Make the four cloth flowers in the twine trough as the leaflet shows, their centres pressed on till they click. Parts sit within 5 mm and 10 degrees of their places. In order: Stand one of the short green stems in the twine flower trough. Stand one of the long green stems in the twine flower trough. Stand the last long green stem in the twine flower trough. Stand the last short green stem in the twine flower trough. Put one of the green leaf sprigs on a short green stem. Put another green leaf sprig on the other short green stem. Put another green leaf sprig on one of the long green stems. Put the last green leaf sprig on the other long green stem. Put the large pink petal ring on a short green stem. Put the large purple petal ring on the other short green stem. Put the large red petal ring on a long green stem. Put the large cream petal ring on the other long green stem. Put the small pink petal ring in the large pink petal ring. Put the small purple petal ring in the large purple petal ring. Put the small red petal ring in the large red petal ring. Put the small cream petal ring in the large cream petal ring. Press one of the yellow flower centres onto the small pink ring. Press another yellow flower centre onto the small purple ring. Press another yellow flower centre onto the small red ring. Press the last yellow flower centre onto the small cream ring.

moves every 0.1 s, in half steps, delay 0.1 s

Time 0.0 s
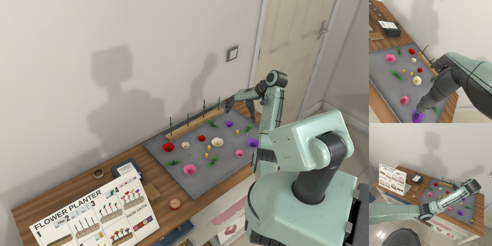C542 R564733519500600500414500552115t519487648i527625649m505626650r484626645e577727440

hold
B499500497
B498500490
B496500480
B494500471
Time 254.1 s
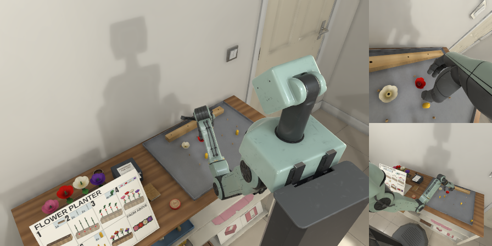C542 R522784541499600500529501596057t519518649i531594650m508594650r486549579e542762437

R493546517
R495550513
R497544505
R500532500
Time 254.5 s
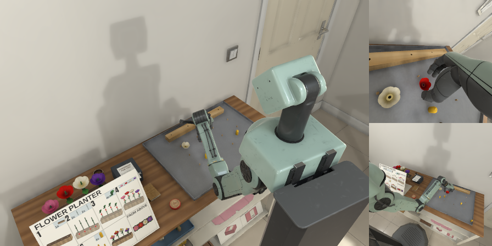C542 R521792544500600500529500596057t519518649i531594650m508594650r486549579e542762437

R500522500
R500510500
hold
hold
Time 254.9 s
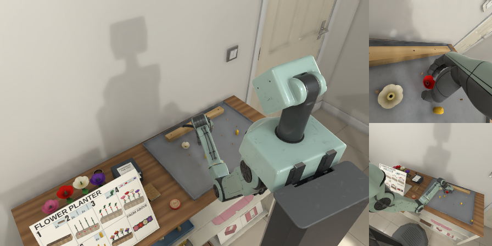C542 R521797544500600500529500596057t519518649i531594650m508594650r486549579e542763435

Rt500505500i500496500m500496500
Rt500506500i500494500m500494500
R500500500t500506500i500494500m500494500
Rt500505500i500494500m500494500
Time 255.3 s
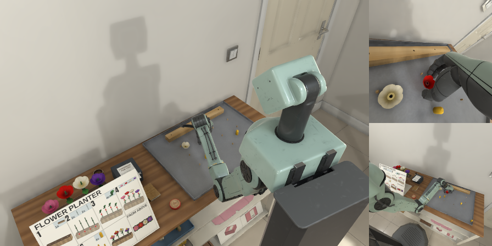C542 R521797544500600500529500596048t519523649i531590650m508590650r486549579e542763435

Rt500505500i500495500m500495500
Rt500502499i500497499m500498499
Rt500503499i500497499m500497499r500500498
Rt500502500i500499500m500499500r500500501
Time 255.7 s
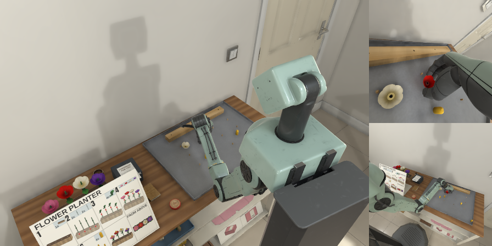C542 R521797544500600500529500596039t519527649i531584650m508585650r486549579e542763435

Rt500503500i500499500m500499500r501500500
Rr500500498
Rt500503499i500497499m500498499
Rr500500497
R500496500i500498500r500501498
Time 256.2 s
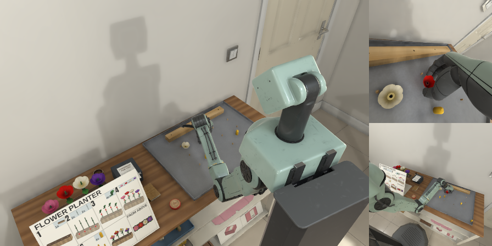C542 R521797544500600500529500596037t519528649i531583650m508584650r487549577e542763435

R500486500r500501498
R500474500
R500460500
R500458500
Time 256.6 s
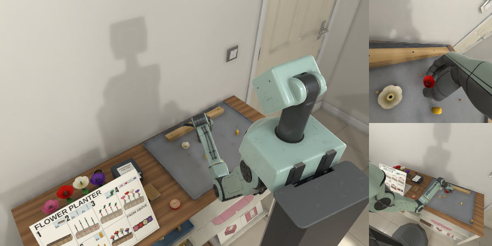C542 R521794544500600500529500596036t519528648i531583650m508583649r487550575e542763436

R500468500
R500484500
R500494500
hold
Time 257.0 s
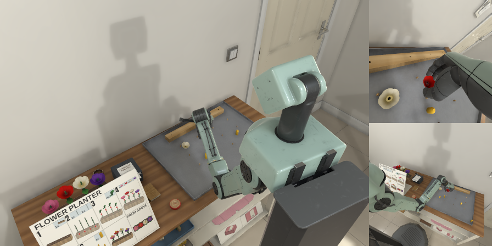C542 R521788544500600500529500596036t519528648i531583650m508583649r487550575e541761438

hold
R490496492
R479492484500498500500
R460486469500494500500
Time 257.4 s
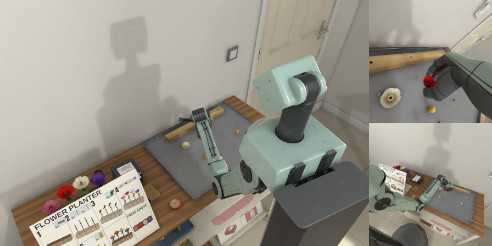C542 R518787543500600500529500596036t519528648i531583650m508583649r487550575e541762437

R444480453498490499500
R424472438498486499500
R411466429500482500500t501502500
R407464424500476500500
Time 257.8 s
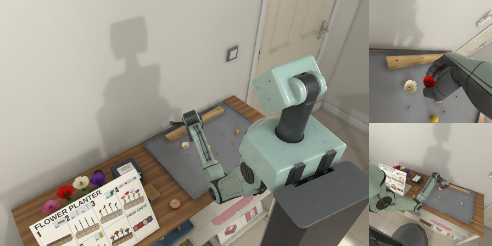C542 R503781530501600501519499598035t519528648i531583650m508583649r487550575e536764431

R405462423497472501500
R405460423497470501500
R404462425497468501500
R402464424497466501500
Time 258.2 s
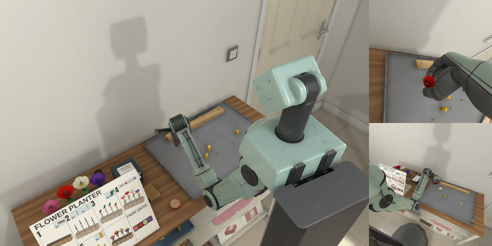C542 R485773515501600501500499600035t520529648i531583650m508583649r487550575e532764427

R402462424499466502500
R402464424499464502500
R400468425497460501500
R400470425497460501500
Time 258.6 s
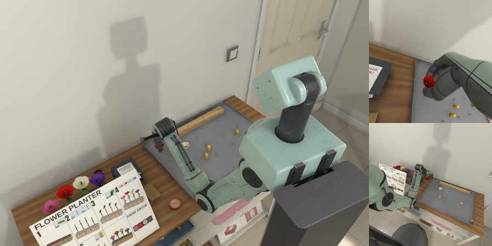C542 R463766498501600501473499596035t520529648i531583650m508583649r487550575e524763424

R400468425497460501500
R401470423499460502500t500501500
R401470423499460502500
R401472423497460501500
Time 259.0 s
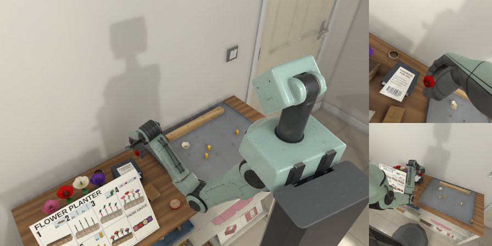C542 R442759482501600501446500584035t520528648i531583650m508583649r487550575e515760422

R399472422497462501500m500499500
R399474422499462502500r500500501
R402472421499462502500
R403472420499466502500r500499501
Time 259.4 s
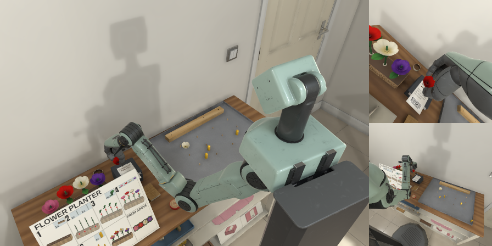C542 R418753463501600500422501563035t520528648i531583650m508583649r487550575e501752419

R403472420499468502500r500499501
R403474420499470502500t500501500
R402474421499472502500r500500501
R401474423498474504500r500500501
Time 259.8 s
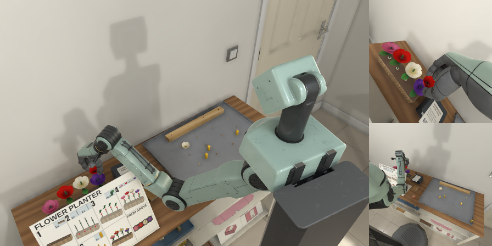C542 R399748447502600500411501546035t520528649i531582650m508583649r487549576e491746415

R403476427498478504500r500500501
R414480437499484502500t499500500r500500501
R428482449501490503500r500500501
R450488466500494504500
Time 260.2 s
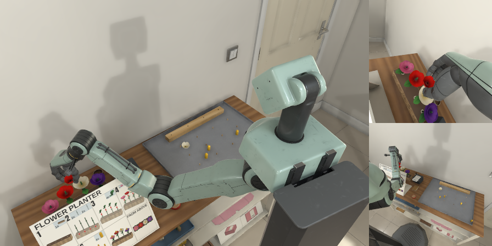C542 R379743432502600500405502532036t519528649i531582650m508583649r487549577e479735411

R469494481498496504500
R485496494499498502500t500501500
hold
Rr500500501
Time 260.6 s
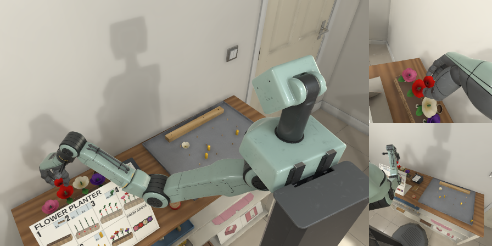C542 R373742428501600500405501530036t519528649i531582650m508582649r487549578e475729408

hold
R502502501
R503508499
R503516499
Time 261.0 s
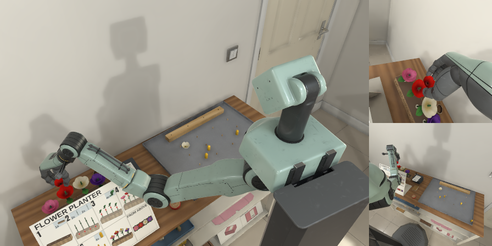C542 R374743428500600500405500530036t519528649i531582650m508582649r487549579e475730408

R504528497501500503500
R504534497m500500501
R504532497
R503524499i500501500
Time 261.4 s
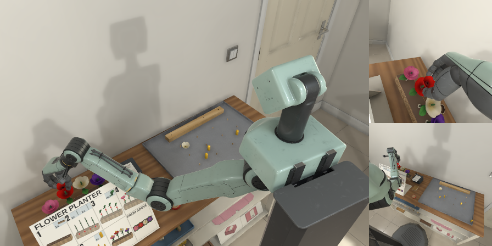C542 R374749428499600500405499530036t519528649i531582650m508583650r487549579e478734408

R502516501
R499512502m500500499
R498510504i500499500
R497508505
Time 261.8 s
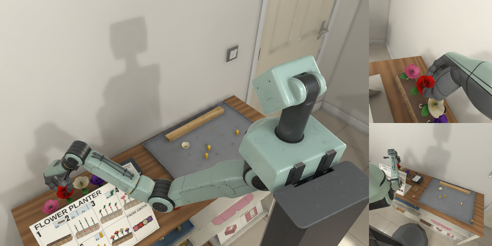C542 R374752428499600500405499530036t519528649i531583650m508583650r487549579e479736407

R498508504
R499506502
R500504500
hold
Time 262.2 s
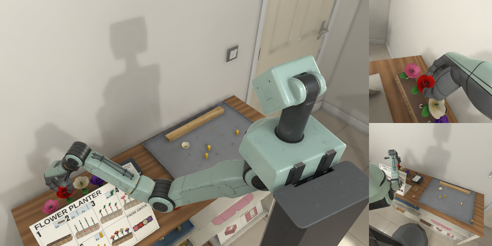C542 R374754429499600500405499530036t519528649i531583650m508583649r487549579e479736408

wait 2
R499502502
R497506501
R497506501
R498506499
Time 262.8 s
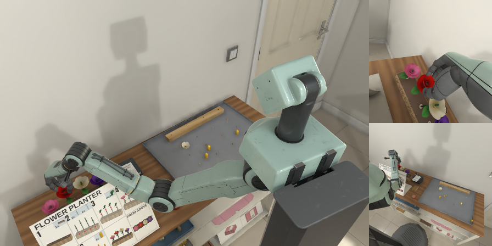C542 R373755429499600500405499530036t519528649i531583650m508583649r487549579e479736408

hold
hold
hold
hold
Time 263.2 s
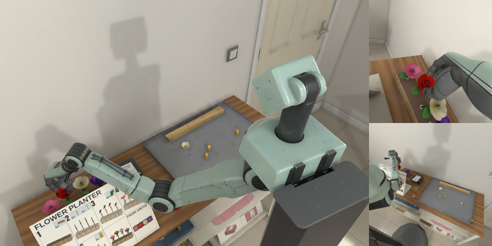C542 R373755429499600500405499530036t519528649i531583650m508583649r487549579e479736408

Rt500501500
Rt500499500i500501500m500501500
hold
Rt500498500i500502500m500502500
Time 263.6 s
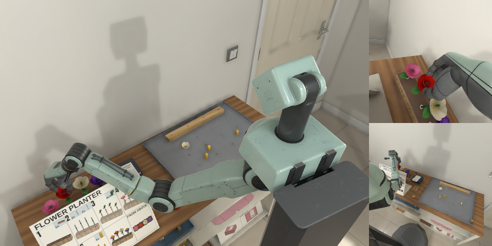C542 R373755429499600500405499530037t519527649i531583650m508584650r487549579e479736408

Rt500498500i500502500m500502500
Rt500495500i500505500m500505500
Rt500494500i500507500m500507500
Ri500506500r500500501
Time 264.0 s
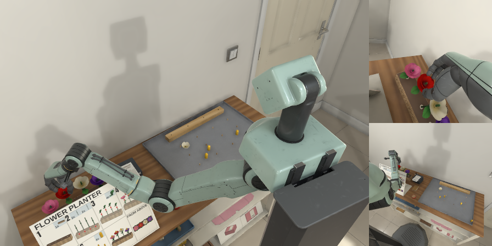C542 R373755429499600500405499530045t519524649i531587650m509588650r487549579e479736408

hold
hold
Rt501500500
hold
